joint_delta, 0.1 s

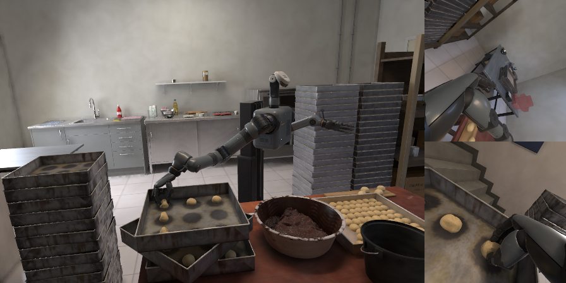R joints -46 23 77 88 24 -68 59, -182 -802 170, 14 -17 -98, -66 -75 3, 23, tips 16 26 124, 25 65 125, 6 66 124, -13 41 65. L joints -42 35 43 144 -126 36 -66, 435 353 386, 87 -50 2, -47 -80 37, 96, tips 17 13 122, 29 -106 123, 6 -107 125, -18 -107 121. Torso joints 665. Base. Camera 658 -1586 722, -56 80 -23, 83 56 -4

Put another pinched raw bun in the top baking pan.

R500501500500500499501513t500491500i501511501m500510501r500500501 L500500500500500501500500 B500500500
